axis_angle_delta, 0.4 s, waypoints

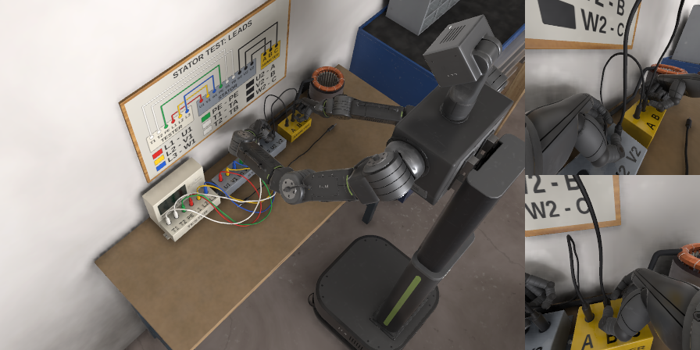R 566 -29 914, 34 63 -70, 88 -47 0, 7, tips 17 26 90, 15 53 92, 5 37 53, -9 36 47, -18 35 43. L 572 78 912, -36 -62 -69, -86 50 0, 9, tips 13 -24 90, 15 -55 92, 5 -36 64, -9 -34 55, -18 -33 48. Base. Camera -161 885 2383, 37 -38 -85, -71 -70 1

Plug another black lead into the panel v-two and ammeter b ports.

right position: -1.8 -1.4 6.1; rotation: -0.80 -0.47 0.38 5.6; gripper: 0.9; thumb: -0.2 -0.1 0.0; index: -0.1 0.2 -0.1; middle: 0.0 -0.1 0.9; ring: 0.0 -0.1 0.6; little: 0.1 -0.2 0.6
left position: -0.3 1.4 7.5; rotation: 0.00 -0.99 0.14 3.8; gripper: 0.8; thumb: 0.1 -0.1 0.0; index: 0.0 0.1 0.0; middle: 0.0 0.0 0.0; ring: 0.0 0.0 0.1; little: 0.0 0.0 0.1
base: 0.0 0.0 0.0
